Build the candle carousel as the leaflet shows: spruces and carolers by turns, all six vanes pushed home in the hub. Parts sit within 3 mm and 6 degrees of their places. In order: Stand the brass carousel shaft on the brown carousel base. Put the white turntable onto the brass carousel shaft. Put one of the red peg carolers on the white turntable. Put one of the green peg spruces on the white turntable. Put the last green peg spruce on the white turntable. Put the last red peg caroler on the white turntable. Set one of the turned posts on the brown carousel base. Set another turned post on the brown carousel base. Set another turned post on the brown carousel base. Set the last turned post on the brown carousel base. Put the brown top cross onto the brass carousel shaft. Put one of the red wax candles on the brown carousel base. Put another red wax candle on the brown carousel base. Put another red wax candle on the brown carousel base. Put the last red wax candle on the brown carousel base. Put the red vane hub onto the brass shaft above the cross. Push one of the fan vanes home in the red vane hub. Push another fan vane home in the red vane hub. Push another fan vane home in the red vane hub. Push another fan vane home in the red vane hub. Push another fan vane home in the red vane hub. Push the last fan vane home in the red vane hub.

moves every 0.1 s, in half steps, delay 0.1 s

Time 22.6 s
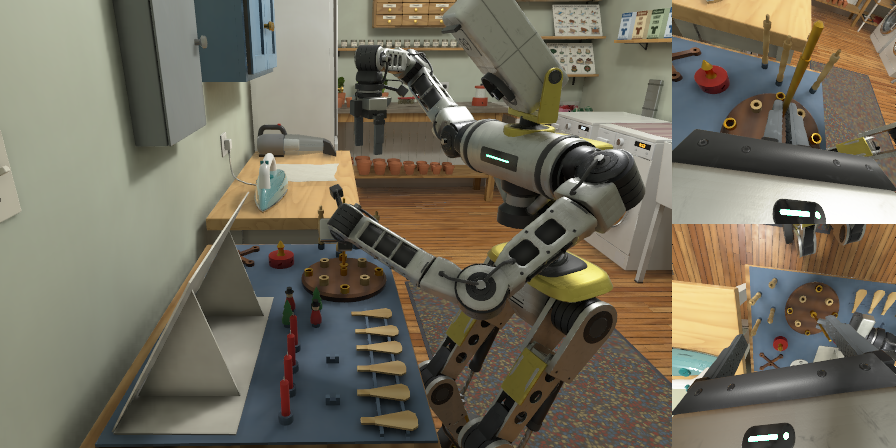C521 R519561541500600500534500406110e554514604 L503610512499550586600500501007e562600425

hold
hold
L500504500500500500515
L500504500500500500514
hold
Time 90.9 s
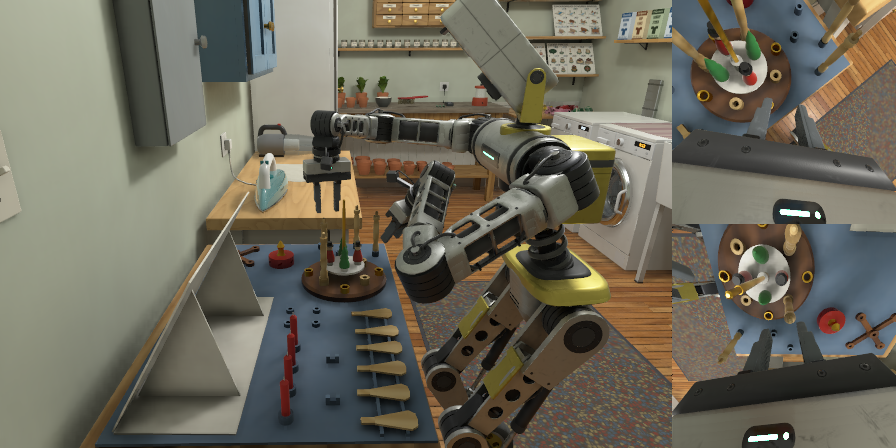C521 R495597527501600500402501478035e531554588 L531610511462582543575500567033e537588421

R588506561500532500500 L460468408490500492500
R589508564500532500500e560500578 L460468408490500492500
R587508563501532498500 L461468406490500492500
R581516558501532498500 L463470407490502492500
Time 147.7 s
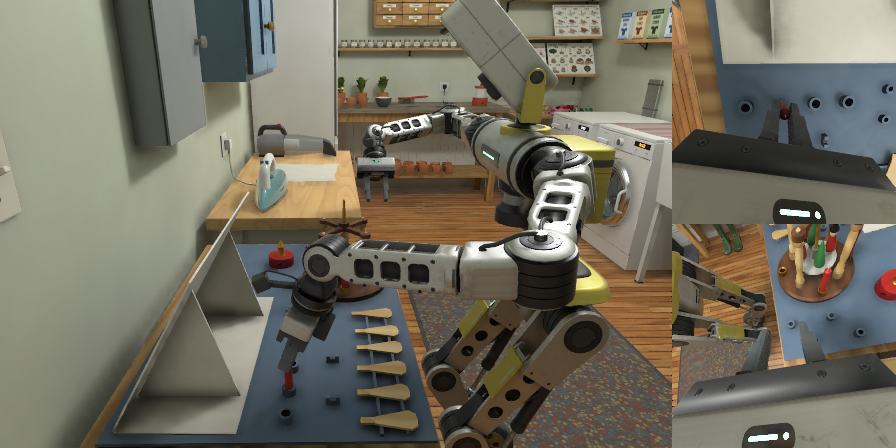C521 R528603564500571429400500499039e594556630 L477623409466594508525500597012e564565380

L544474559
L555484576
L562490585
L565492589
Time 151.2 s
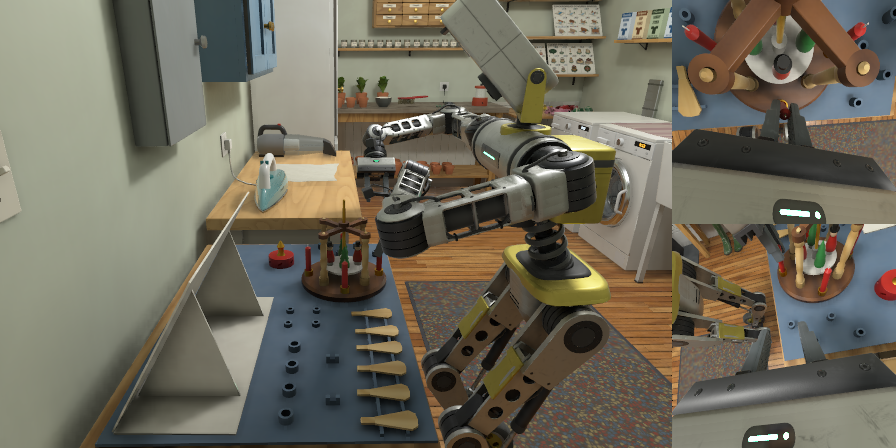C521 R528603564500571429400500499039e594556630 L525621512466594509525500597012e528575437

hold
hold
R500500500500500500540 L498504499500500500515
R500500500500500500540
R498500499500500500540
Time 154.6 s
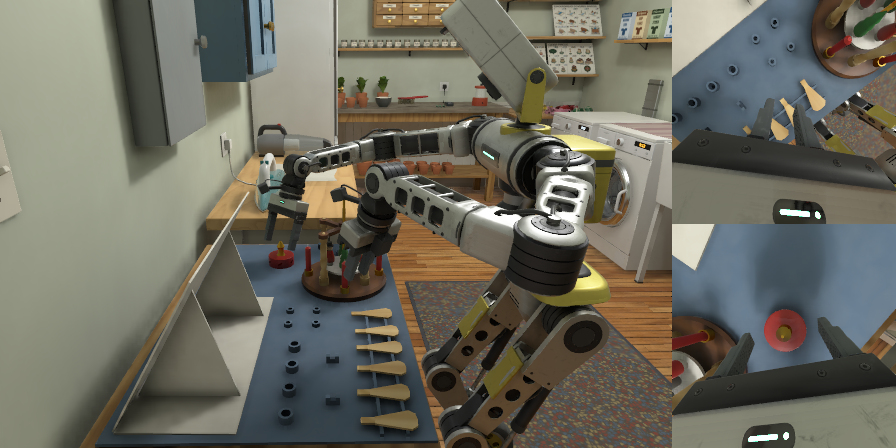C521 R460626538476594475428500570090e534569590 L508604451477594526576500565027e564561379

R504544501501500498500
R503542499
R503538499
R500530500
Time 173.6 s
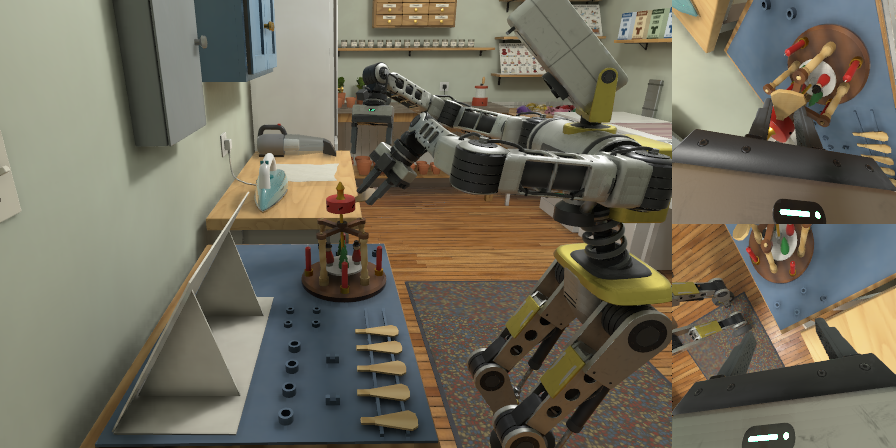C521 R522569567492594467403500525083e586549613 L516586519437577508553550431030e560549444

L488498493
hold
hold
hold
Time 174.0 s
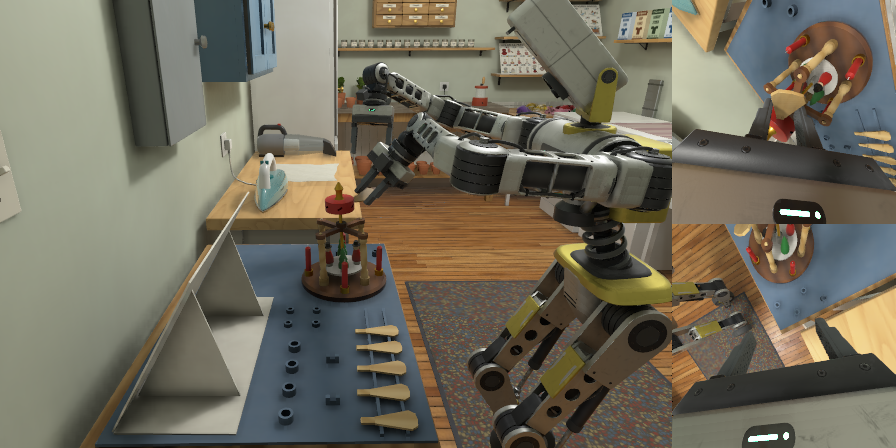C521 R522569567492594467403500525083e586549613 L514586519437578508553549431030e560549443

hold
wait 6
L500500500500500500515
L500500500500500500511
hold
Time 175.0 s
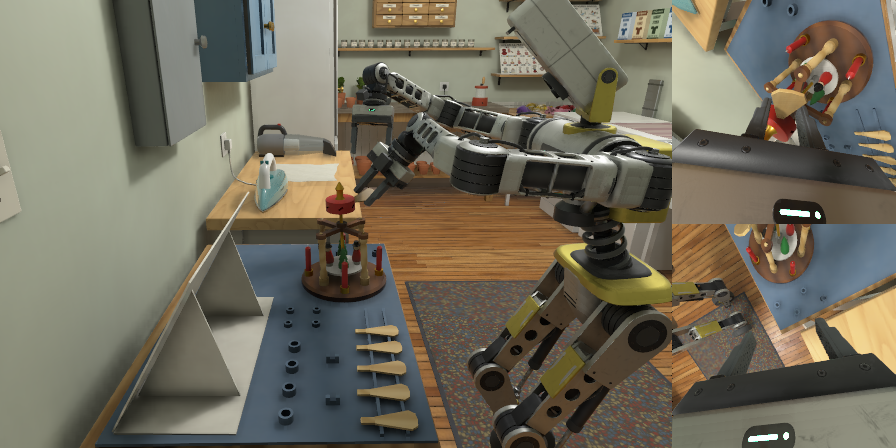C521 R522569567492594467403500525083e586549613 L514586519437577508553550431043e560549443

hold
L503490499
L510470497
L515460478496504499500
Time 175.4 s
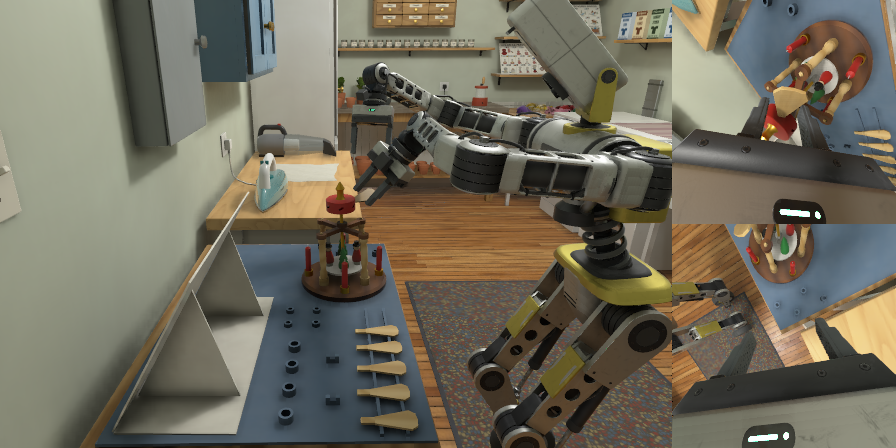C521 R522570567492594467403500525083e586549613 L514585518437577508553550431041e560548443

L515470444491510496500
L508492416487518495500
L505520401482522496500
L503546401480522497500
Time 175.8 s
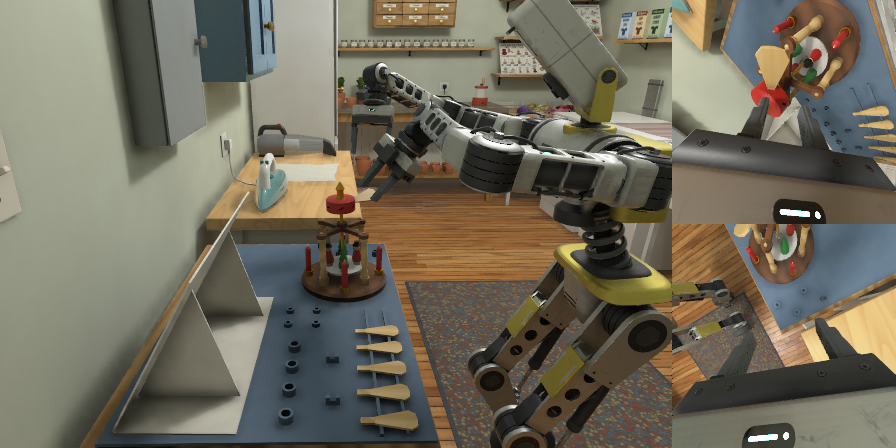C521 R522569567492594467403500525083e586549613 L517580505440579508547543423041e562545433

L504568410477522498500
L503580418478522500500
L503584420478522500500
L503584420479522499500
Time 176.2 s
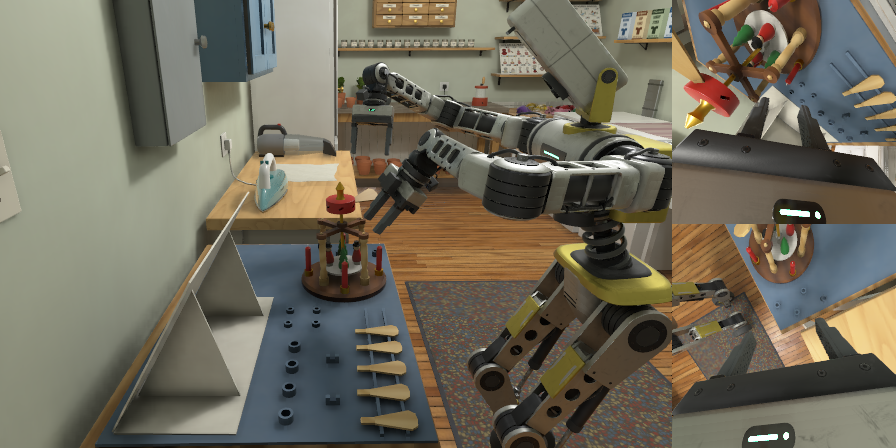C521 R522570567492594467403500525083e586549613 L518595487441581505533530410041e566550415

L503582420479522499500
L503582420478522500500
L503582420478522500500
L504582422481522499500
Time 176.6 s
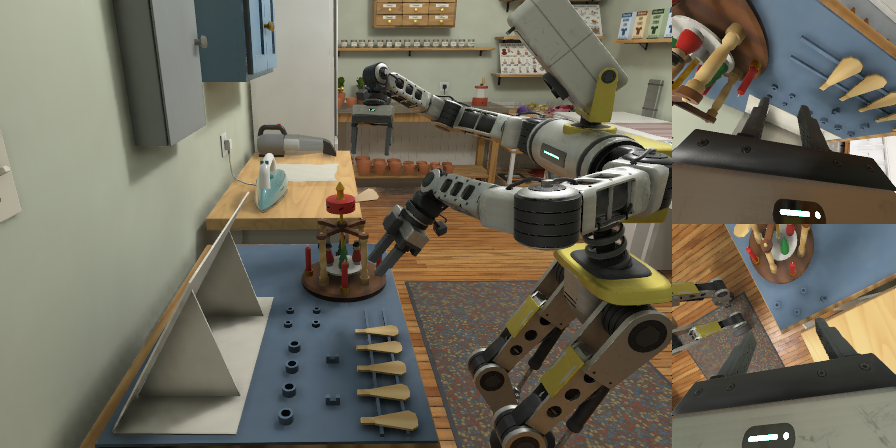C521 R522569567492594467403500525083e586549613 L519615467442582502515513402041e575558399

L503578424481520499500
L501566434483518500500
L501548453489512500500
L500528472494508500500
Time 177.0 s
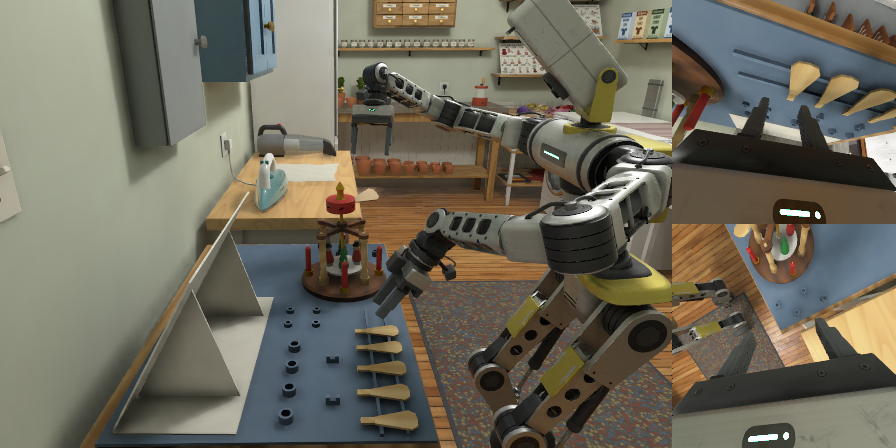C521 R522569567492594467403500525083e586549613 L520629454443582500503502400041e582562392

hold
L501502498
hold
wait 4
L500516500499500502506
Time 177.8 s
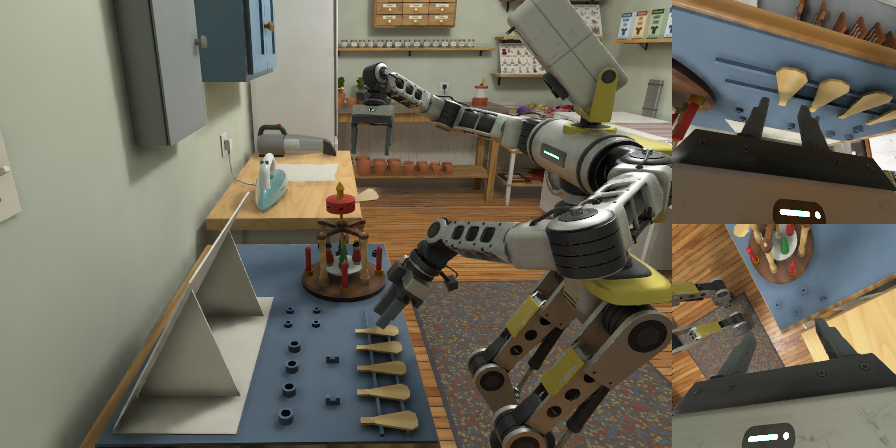C521 R522569567492594467403500525083e586549613 L520630452443582500501500400041e583562392

L498532499
L498540499
L498532499
L503520499
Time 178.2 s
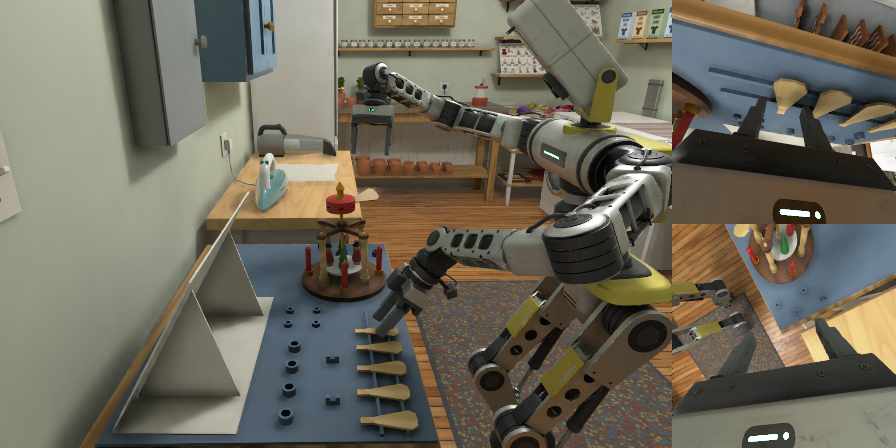C521 R522569567492594467403500525083e586549613 L520636452442582499501500400047e582566393

hold
L500500500
hold
L500500500500500500460
L500500500500500500460
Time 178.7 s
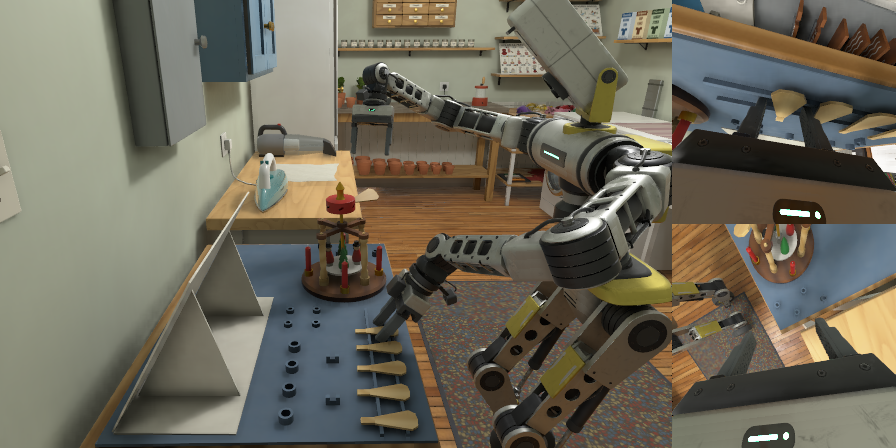C521 R522569567492594467403500525083e586549613 L520638452442582499501500400047e582566393

L500500500500500500461
hold
L500496500
L499478502
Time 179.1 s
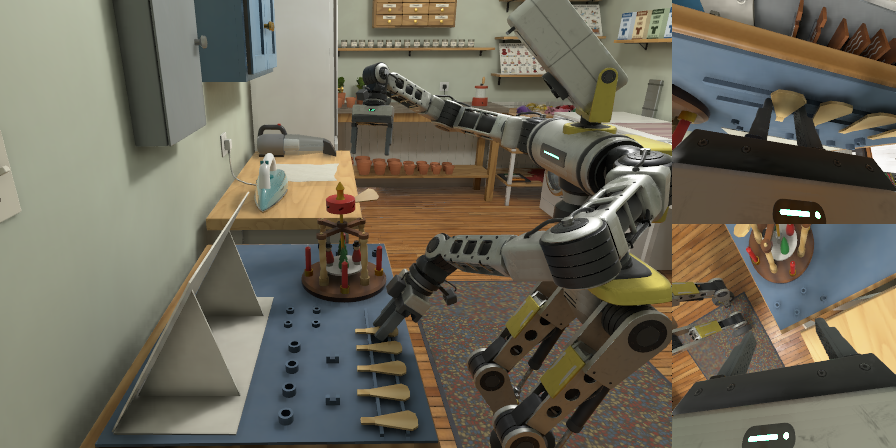C521 R522569567492594467403500525083e586549613 L520638452442582499501500400030e582566393

L500456506503502499500
L503438531508510495500
L506430558516516491500
L507424577521522489500
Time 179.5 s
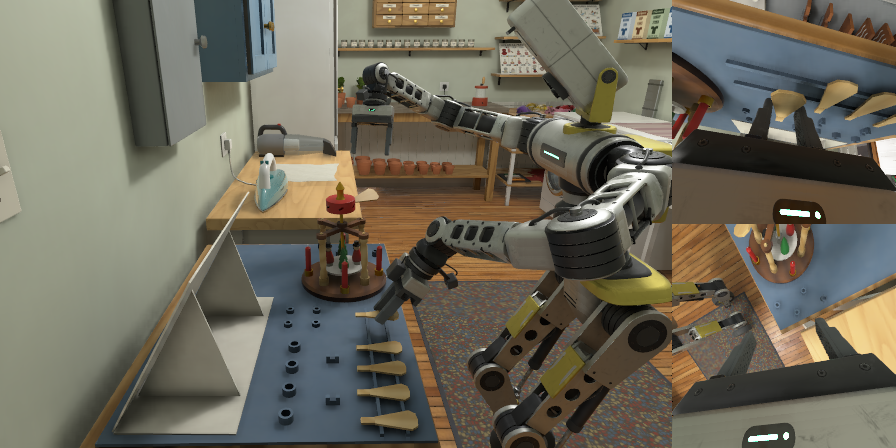C521 R522569567492594467403500525083e586549613 L520626458445583508495506400030e582561392

L506420586524524488500e485460511
L507418588526526486500
L507416588526526486500
L508416586526526488500
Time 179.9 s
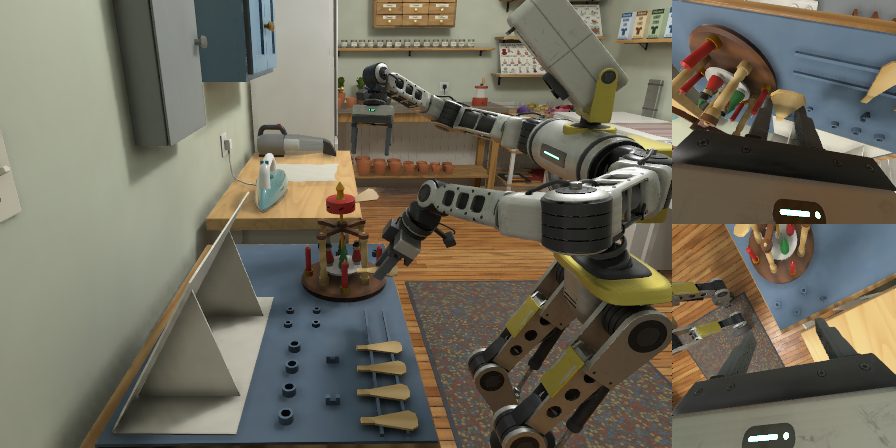C521 R522570567492594467403500525083e586549613 L521611475455584530480523405030e580555394

L510416587526526488500
L509420583526524488500
L508426576524522488500
L508442559519518490500
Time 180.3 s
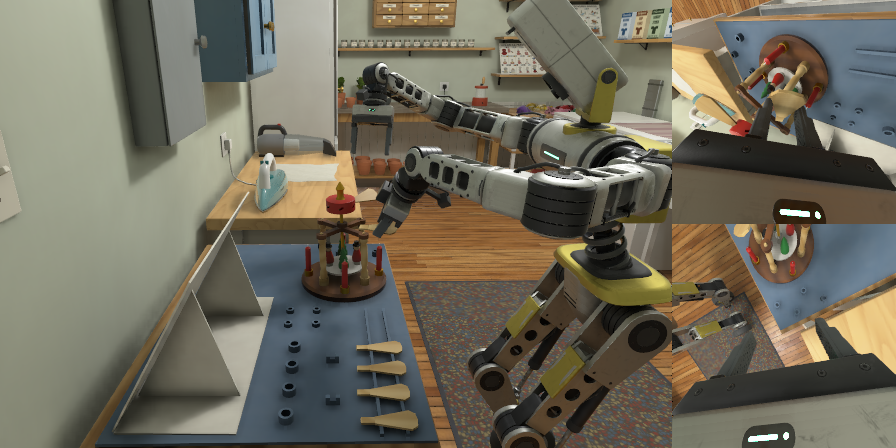C521 R522569567492594467403500525083e586549613 L523593492469580552466542416030e575551400

L506460541513512494500
L503480520
L500494506503502499500
hold
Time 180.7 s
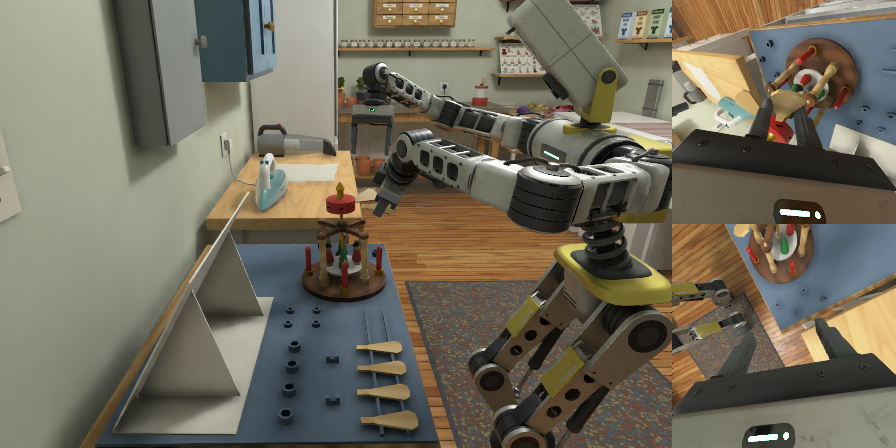C521 R522569567492594467403500525083e586549613 L524586500476576560462550422030e572551404

hold
L500500500
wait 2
L485498501503498497500
L471496502507498494500
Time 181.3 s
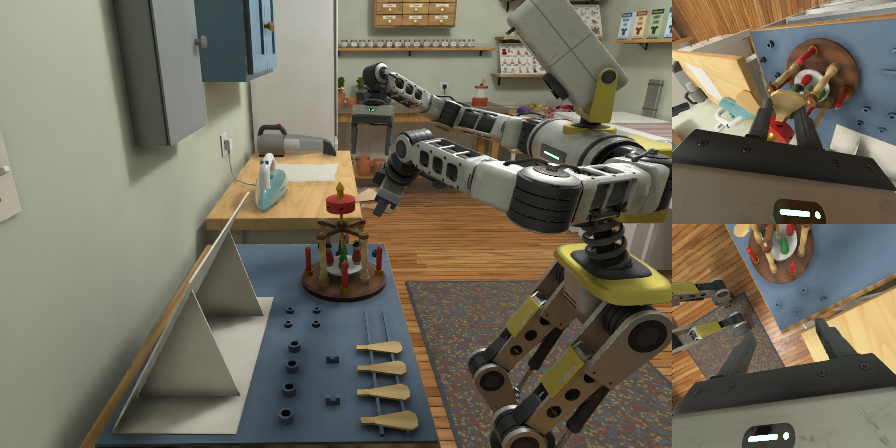C521 R523569567492594467403500525083e586549613 L523586500477576561463551422030e572551405

L473500505
L480502507
L486502510
L486502510498500499500
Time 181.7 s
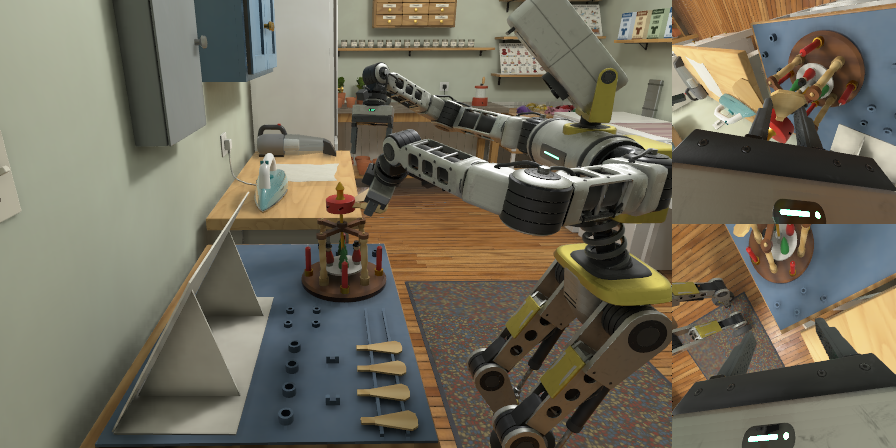C521 R523569567492594467403500525083e586549613 L518586501478575562464553423030e570552408

L486502510
L487500512498498499500
L494500511498490499500
L501500509498482499500
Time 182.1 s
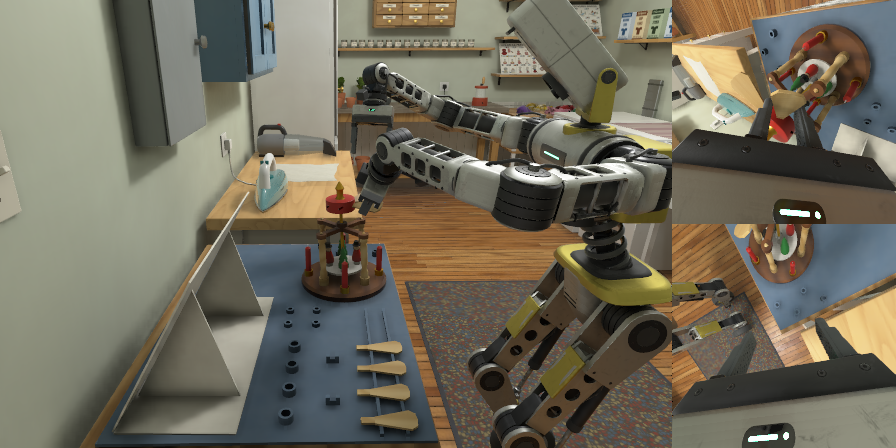C521 R522570567492594467403500525083e586549613 L515586503477576561467553422030e568552411

L506500513500472500500e502474501
L507500515500466500500e499470508
L509500516500464500500e497472514
L506500517500464500500e496474518
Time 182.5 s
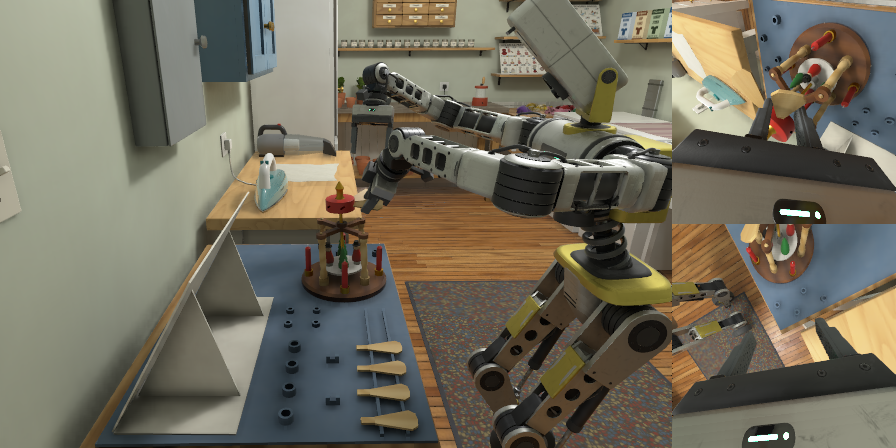C521 R522570567492594467403500525083e586549613 L517586507464576554485552416030e568546412

L504500517500462500500
L504498519500462500500
L504500519502462501500
L501500520502462501500
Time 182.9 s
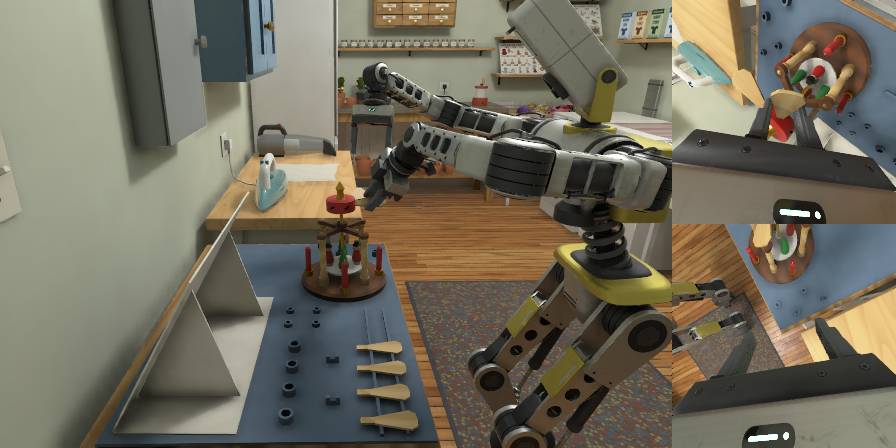C521 R522569567492594467403500525083e586549613 L517586510452576544506552415030e567542417

L499500519500462500500
L497500518501462498500
L497500518501462498500
L497500518500462500500
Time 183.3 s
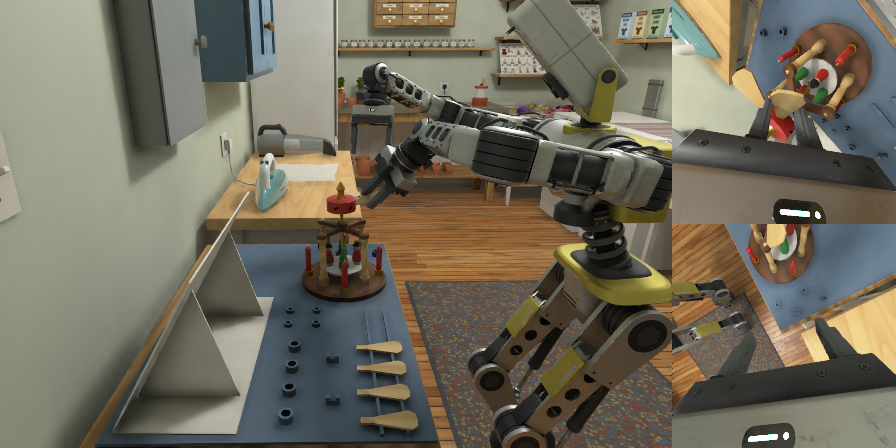C521 R522570567492594467403500525083e586549613 L517586514442576529529553420030e564540426

L496500518499462502500
L494500515500466500500
L496500511500476500500
L497500507500484500500
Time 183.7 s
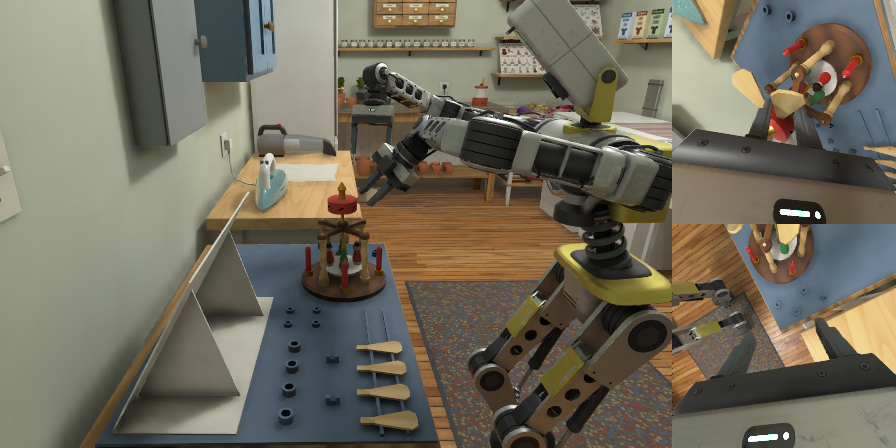C521 R522570567492594467403500525083e586549613 L516586518436576512550552431030e562538440

L499500504500492500500
hold
hold
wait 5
L500500500500498500517
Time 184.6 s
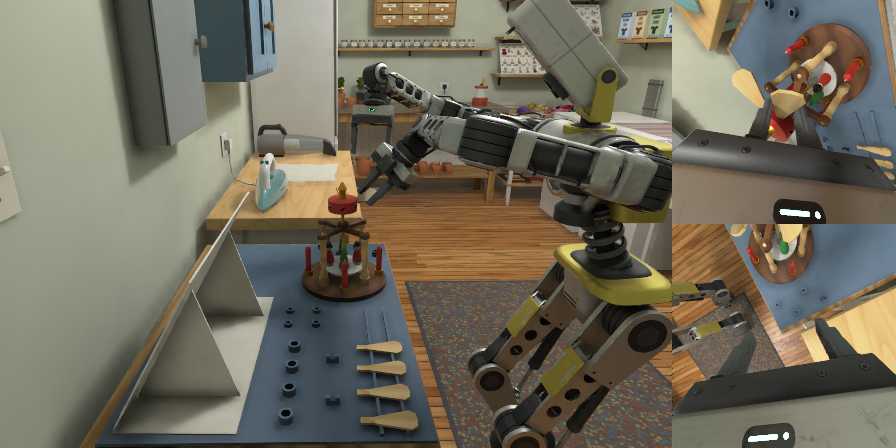C521 R522569567492594467403500525083e586549613 L516586518436576510552552433030e562538442

hold
L500500500500500500500
hold
L507492498
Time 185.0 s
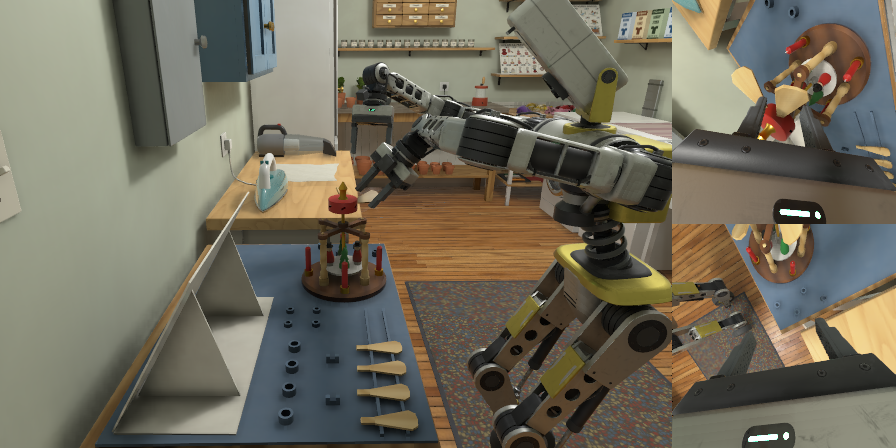C521 R522569567492594467403500525083e586549613 L516586518436576509552552433047e562538442

L520476497
L525478479498504499500
L518500451492510499500
L509526424486514497500
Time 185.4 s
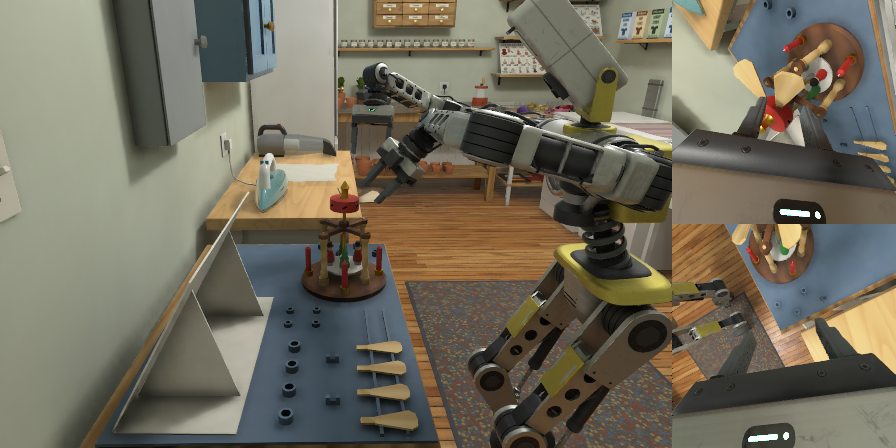C521 R523569567492594467403500525083e586549613 L520583515436576510551552431047e563535440

L502542409482518496500
L498548403480520497500e517512416
L498550403480520497500e522510419
L498550403480520497500e527514418
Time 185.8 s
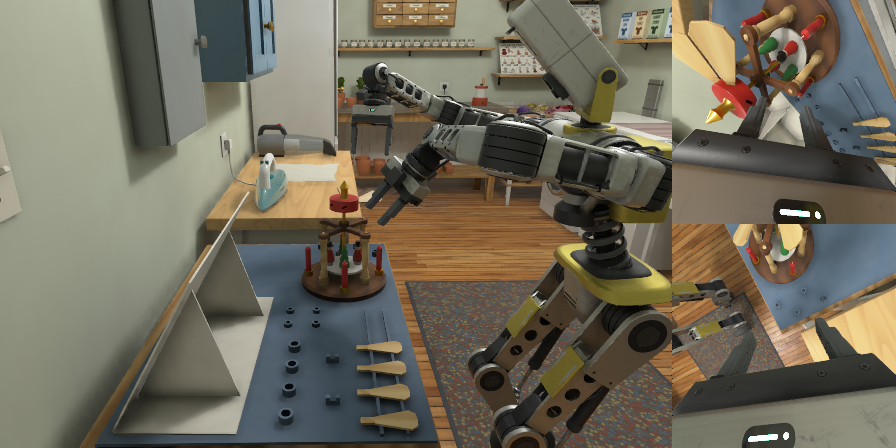C521 R522570567492594467403500525083e586549613 L520592496439579508542541419047e565537423

L499550401480520497500e530518420
L499552401481520495500e534518427
L498552403480520497500e536518432
L497556405482520497500e539520438
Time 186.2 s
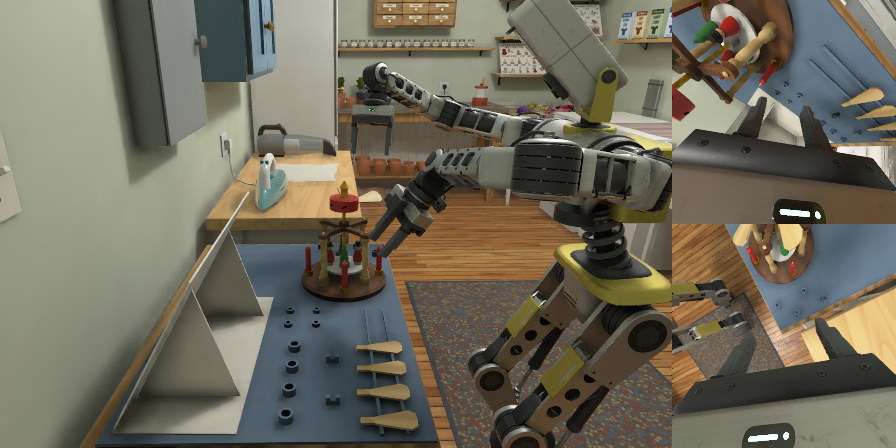C521 R522570567492594467403500525083e586549613 L520604472443582505528526407047e574542403

L497558407481520499500
L497562411481520499500
L498566414480520501500
L497568418480518501500
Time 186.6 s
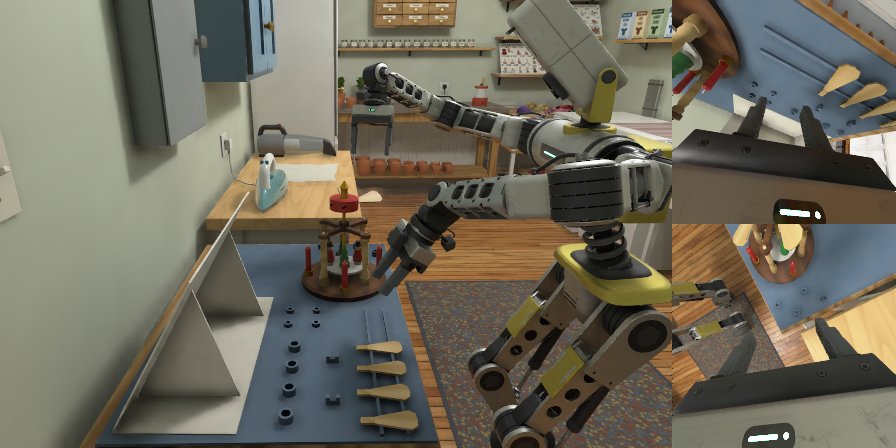C521 R522569567492594467403500525083e586549613 L520617453444583503513512402047e583547392

L497566422482518502500
L497556435486516503500
L499540452489510502500
L500524472493506502500
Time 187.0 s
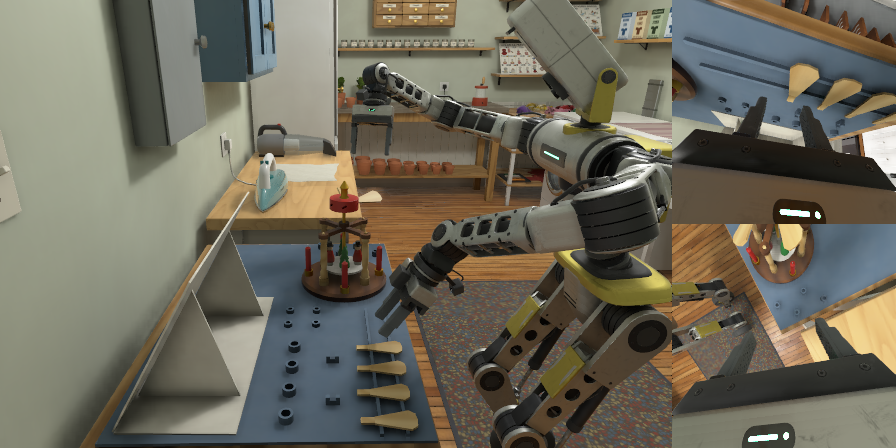C521 R522569567492594467403500525083e586549613 L520629439443582500502501400047e588552386

hold
hold
hold
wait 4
L498518499
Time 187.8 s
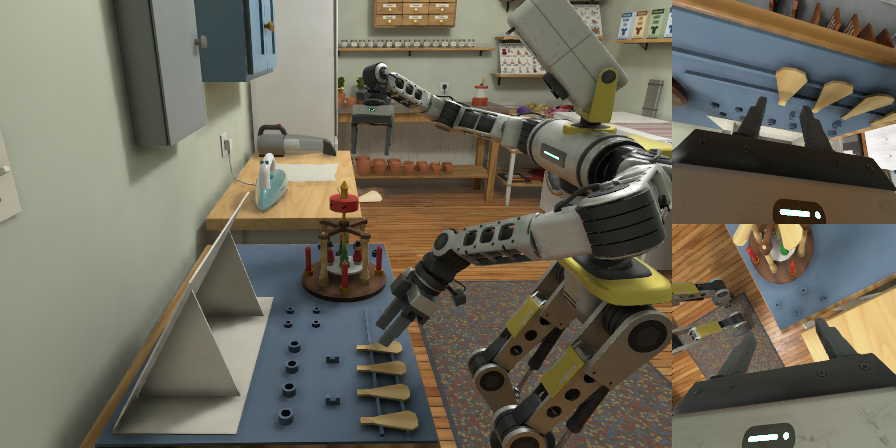C521 R522569567492594467403500525083e586549613 L520630438442582500501500400047e589552386

L498534499e488510510
L500538500
L500530500
L501520498
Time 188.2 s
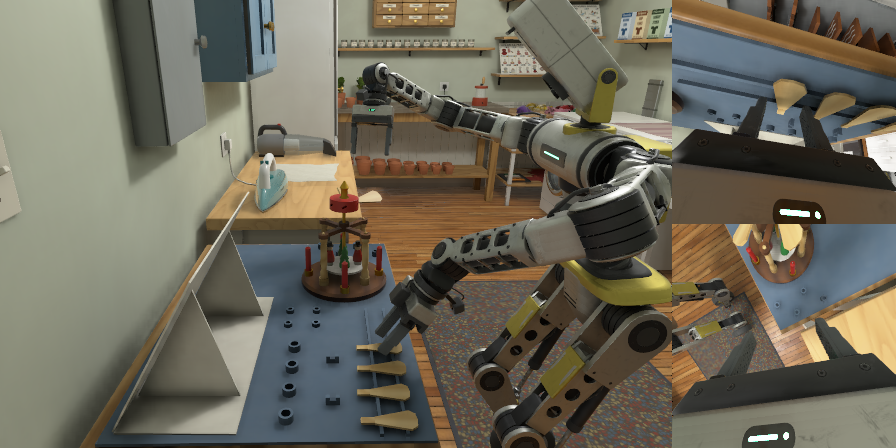C521 R522570567492594467403500525083e586549613 L520636438443582500501500400047e587555388

hold
L500500500
hold
L500500500500500500460
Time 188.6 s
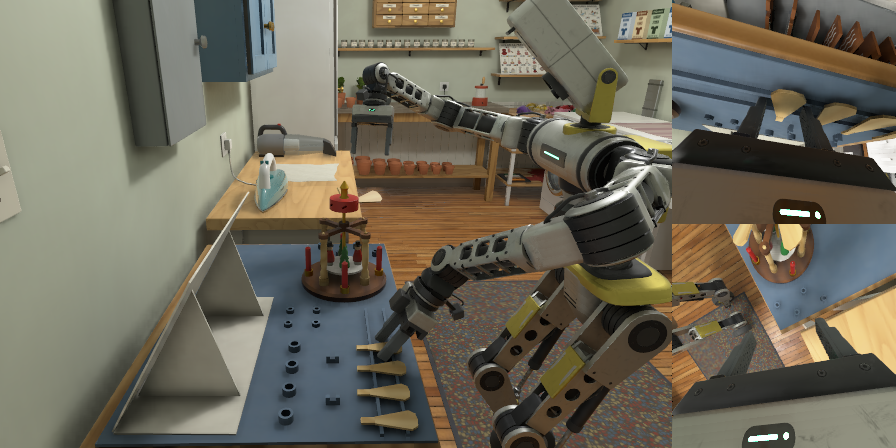C521 R522569567492594467403500525083e586549613 L520638438442582500501500400047e587555388

L500500500500500500460
L500500500500500500469
hold
L500496500
L502478501
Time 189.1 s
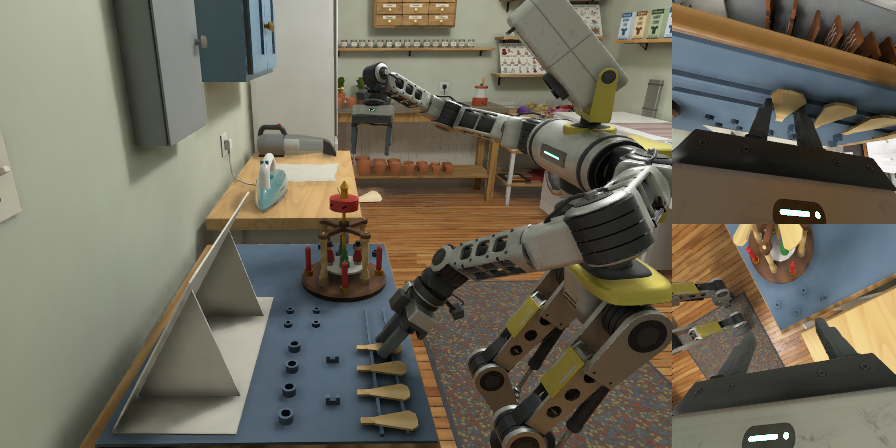C521 R522569567492594467403500525083e586549613 L520638438442582500501500400030e587555388

L502458507501502498500
L502444535508508497500
L502438563514514492500
L505436583519518490500
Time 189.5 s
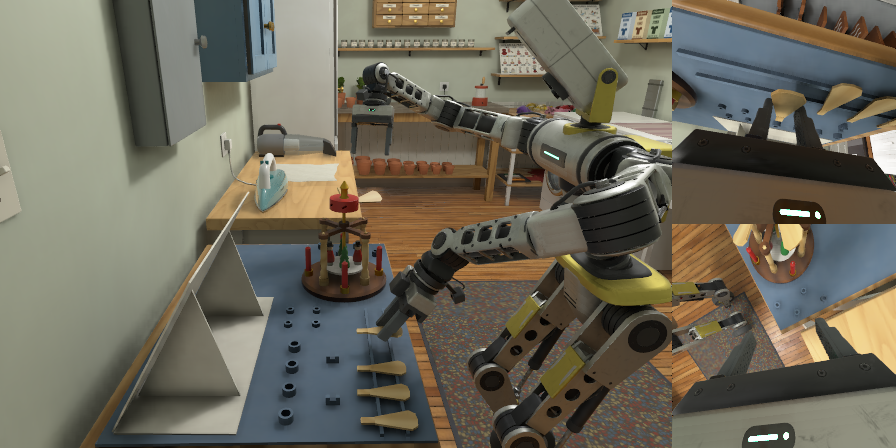C521 R522569567492594467403500525083e586549613 L520629443444583505497504400030e588552387

L505432594521520491500
L508432597521520491500e480464525
L508430597521522489500e479466528
L507430595523522490500e481470527
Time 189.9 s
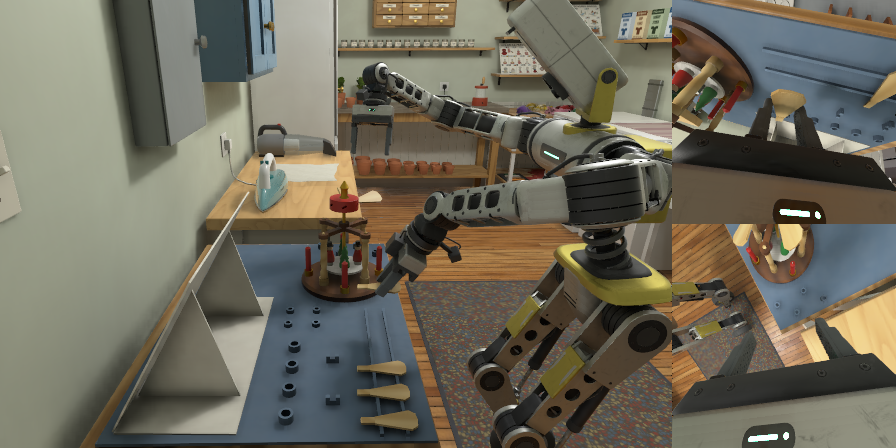C521 R522569567492594467403500525083e586549613 L521612465453584527482521404030e583543392

L507430595523522490500
L507430595523520490500
L509430595521520489500
L508434591521520489500
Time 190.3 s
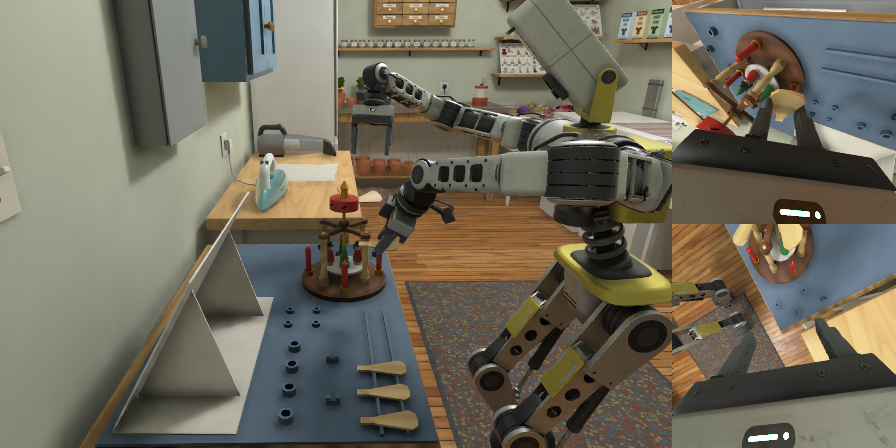C521 R522569567492594467403500525083e586549613 L523597485465581547470538412030e578539399

L509438583519520490500
L508450565515516493500
L505466544510510495500
L502484522
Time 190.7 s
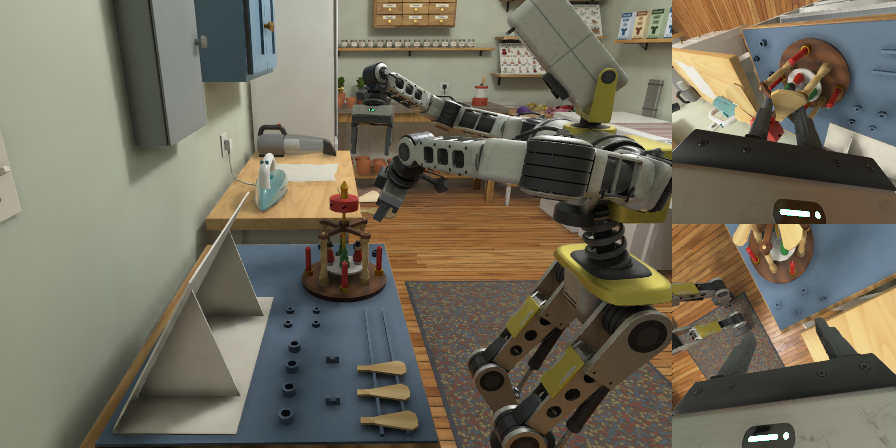C521 R522569567492594467403500525083e586549613 L524587499476577559463549421030e574539405

hold
L500500500502500501500
hold
hold
